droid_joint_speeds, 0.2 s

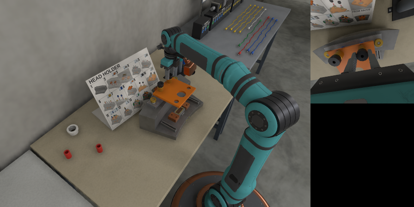R joints -10 -3 99 0 84 157, 618 96 222, 0 0 -100, 55 -84 0, 33. Base. Camera -211 488 949, 65 -24 -72, -35 -94 1

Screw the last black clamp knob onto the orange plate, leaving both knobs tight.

[0.00, 0.00, 0.00, 0.00, 0.00, 0.22, 1.00, 0.000, 0.000, 0.00]
